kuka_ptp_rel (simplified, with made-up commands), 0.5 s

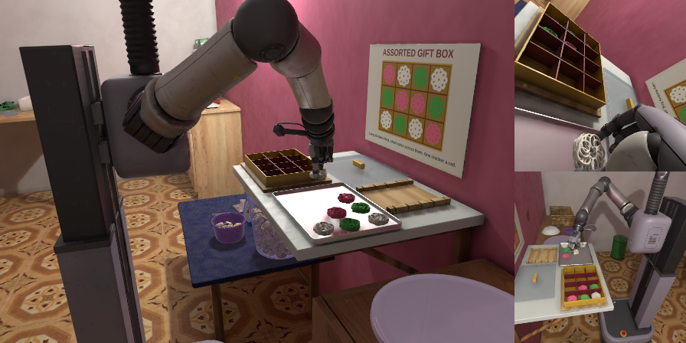R joints 137 41 34 123 -71 -20 3, 432 -43 73, 0 0 -100, 54 84 0, 24, tips 12 13 104, 12 64 105, 5 36 58, -8 35 51. Torso joints 701. Base. Camera 101 -879 382, 20 93 -32, 97 -22 -4

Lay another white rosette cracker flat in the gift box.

PTP_REL {A1 2.23, A2 -30.30, A3 1.33, A4 -9.85, A5 -0.33, A6 10.49, A7 27.33}
GRIP(9.1)
